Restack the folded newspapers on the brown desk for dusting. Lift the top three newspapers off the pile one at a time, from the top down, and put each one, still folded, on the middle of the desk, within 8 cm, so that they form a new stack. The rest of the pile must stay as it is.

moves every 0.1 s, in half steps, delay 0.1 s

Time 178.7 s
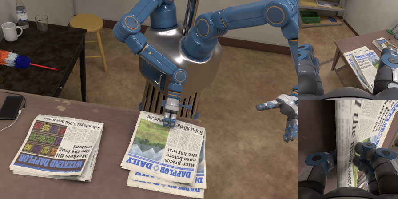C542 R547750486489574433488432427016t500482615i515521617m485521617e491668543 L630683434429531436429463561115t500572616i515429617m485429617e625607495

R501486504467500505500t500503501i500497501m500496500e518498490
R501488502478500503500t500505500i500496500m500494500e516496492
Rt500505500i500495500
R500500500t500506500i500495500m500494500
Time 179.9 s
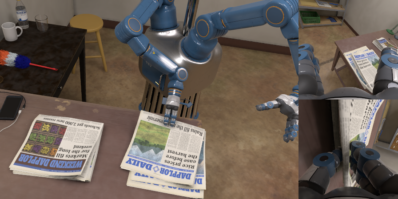C542 R547748487487562422490421439002t500486619i515510621m485512621e493668542 L630683434429531436429463561115t500572616i515429617m485429617e625608496

Rt500518490i500490495m500488494
Rt500518489i500489494m500487494
hold
hold
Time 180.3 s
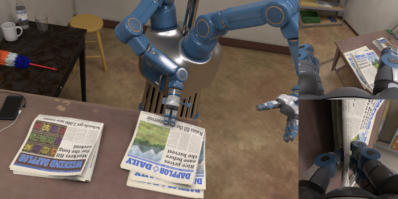C542 R547748487487562422490421439001t500488619i515512621m485511621e493668542 L630683434429531436429463561115t500572616i515429617m485429617e625608496

hold
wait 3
R501476490496500501500e513470491
R497450478491500501500e518448488
R497430466488500503500e504446495
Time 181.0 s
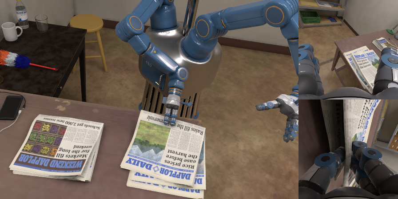C542 R547744485486560421490420441000t500489618i515512621m485511621e494665541 L630683434429531436429463561115t500572616i515429617m485429617e625608496

R496418462485500503500e498450501 Le499500498
R494410458485500503500
R494410456487500502500
R493412454487500502500
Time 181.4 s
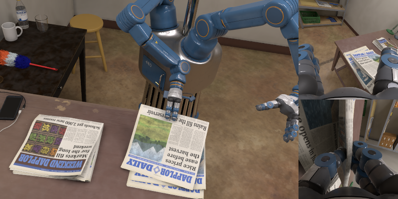C542 R545726476485551415492414450000t500489618i515512621m485511621e495653541 L630683434429531436429463561115t500572616i515429617m485429617e624608496

R493412454489500502500
R492412452489500502500
R492412452488500501500
R493410454485500503500
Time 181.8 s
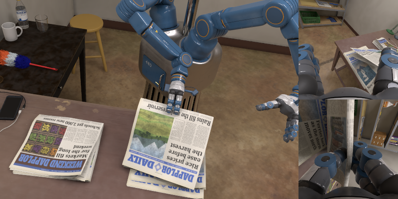C542 R544707466484544411493410457000t500489618i515512621m485511621e494642543 L630683434429531436429463561115t500572616i515429617m485429617e624608496

R495410457482500502500
R494412458476500504500
R494418463472500505500
R495450479481500503500
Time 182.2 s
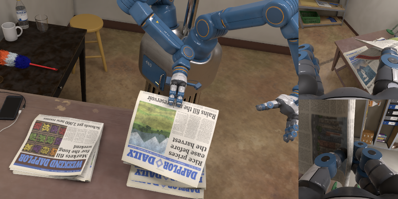C542 R542686455483527405496404473000t500489618i515512621m485511621e495634545 L630683434429531436429463561115t500572616i515429617m485429617e624608496

R498482494
hold
hold
hold
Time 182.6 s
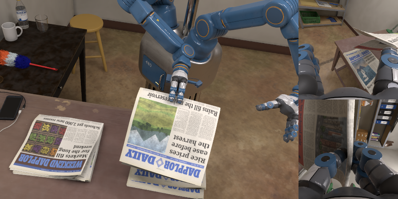C542 R542683455483524404496403476000t500489618i515512621m485511621e495633545 L630683434429531436429463561115t500572616i515429617m485429617e624608496

hold
hold
hold
hold
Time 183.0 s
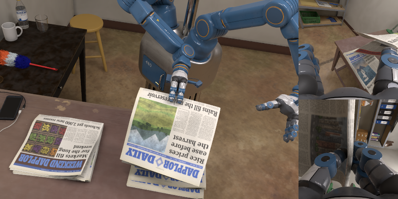C542 R542684455483524404496403476000t500489618i515512621m485511621e495633545 L630683434429531436429463561115t500572616i515429617m485429617e624608496

hold
hold
hold
hold
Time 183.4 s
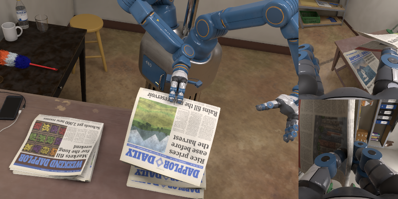C542 R542684455483524404496403476000t500489618i515512621m485511621e495633545 L630683434429531436429463561115t500572616i515429617m485429617e624608496

hold
hold
hold
hold
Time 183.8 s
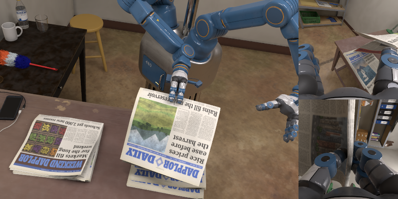C542 R542684455483524404496403476000t500489618i515512621m485511621e495633545 L630683434429531436429463561115t500572616i515429617m485429617e624608496

hold
hold
hold
hold
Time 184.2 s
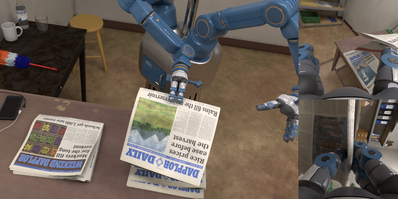C542 R542684455483524404496403476000t500489618i515512621m485511621e495633545 L630683434429531436429463561115t500572616i515429617m485429617e624608496

hold
hold
hold
hold
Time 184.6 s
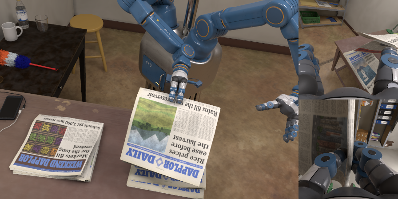C542 R542684455483524404496403476000t500489618i515512621m485511621e495633545 L630683434429531436429463561115t500572616i515429617m485429617e624608496

hold
hold
hold
hold
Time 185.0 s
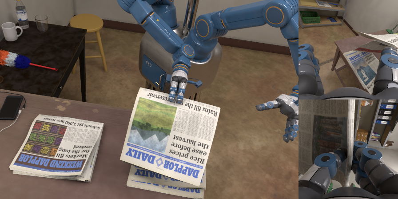C542 R542684455483524404496403476000t500489618i515512621m485511621e495633545 L630683434429531436429463561115t500572616i515429617m485429617e624608496

hold
R473500496502496499500
R442498493506492498500
R415498488509490499500
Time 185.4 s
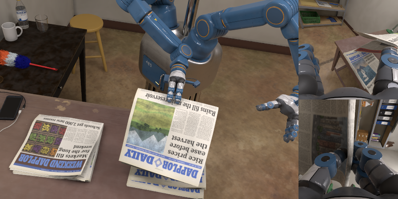C542 R538684454485526405496403474000t500489618i515512621m485511621e493633546 L630683434429531436429463561115t500572616i515429617m485429617e624608496

R401498485509488499500
R395496484506488498500
R395496484506490498500
R395498484504492499500e441518545
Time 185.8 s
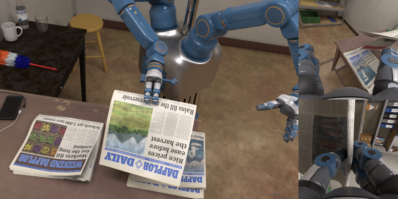C542 R516683451493532405498405468000t500489618i515512621m485511621e479631555 L630683434429531436429463561115t500572616i515429617m485429617e624608496

R395498487503494501500e443532541
R393498485e453534534
R397498483497498499500e461534528
R397498480494500499500e467544522
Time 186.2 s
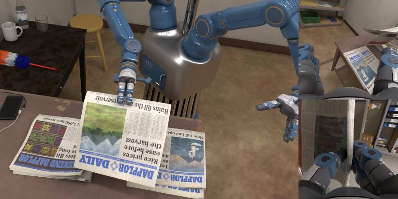C542 R493683447497534406499406466000t500489618i515512621m485511621e468635564 L630683434429531436429463561115t500572616i515429617m485429617e624608496

R396498478493502500500e470554520
R397498476490502499500e476560514
R398498477488502501500e483562507
R397498480488502501500e489560505
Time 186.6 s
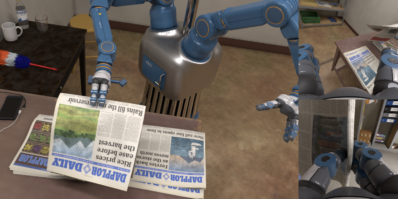C542 R470683442496529404498404471000t500489618i515512621m485511621e462646568 L630683434429531436429463561115t500572616i515429617m485429617e624608496

R397498483488504501500e496556498
R396498488488504501500e501544494
R397504497490502499500e508532490 Le500498500
R410520510e504522492
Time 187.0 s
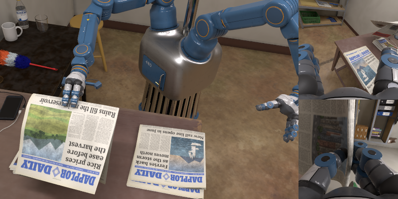C542 R444683439494521402498402479000t500489618i515512621m485511621e462657567 L630683434429531436429463561115t500572616i515429617m485429617e625608496

R425542521e503522493
R440560526e503528498
R454574529
R468580538503502501500
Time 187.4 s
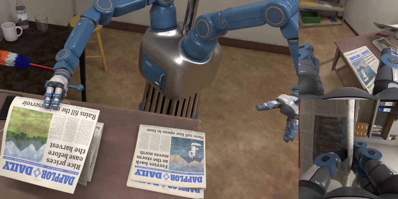C542 R432694444494520402498402480000t500489618i515512621m485511621e462661566 L630683434429531436429463561115t500572616i515429617m485429617e624608496

R477580552506502501500
R491574566507500500500
R505570576509500499500
R511566577512500499500
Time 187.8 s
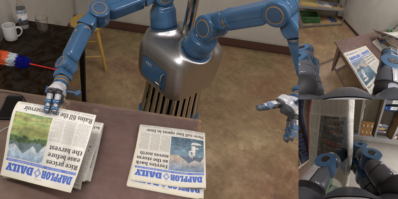C542 R428713458493525404498403475000t500489618i515512621m485511621e455672579 L630683434429531436429463561115t500572616i515429617m485429617e624608496

R508564572516498499500
R506564566521498498500
R506566559523500499500
R504564548523500499500
